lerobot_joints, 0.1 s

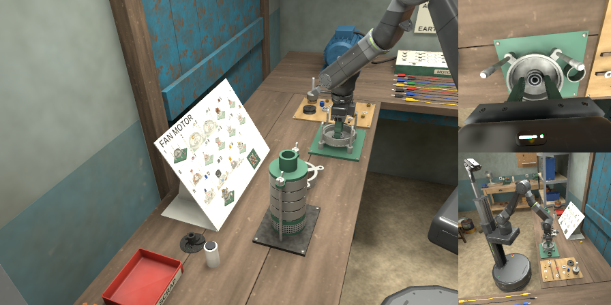R joints 3 49 86 0 45 -25, 567 -95 57, 0 0 -100, 38 -93 0, 41. Torso joints 470. Base. Camera 17 884 726, 63 -54 -56, -69 -72 -9
{"j1.pos": 3.3, "j2.pos": 48.8, "j3.pos": 86.0, "j4.pos": -0.2, "j5.pos": 45.2, "j6.pos": -25.4, "grip.pos": 37, "t1.pos": 469.9, "forward.pos": 0.0, "left.pos": 0.0, "turn_left.pos": 0.0}

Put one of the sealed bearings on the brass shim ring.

{"j1.pos": 3.3, "j2.pos": 46.3, "j3.pos": 85.6, "j4.pos": 0.0, "j5.pos": 48.2, "j6.pos": -25.4, "grip.pos": 37, "t1.pos": 470.0, "forward.pos": 0.0, "left.pos": 0.0, "turn_left.pos": 0.0}
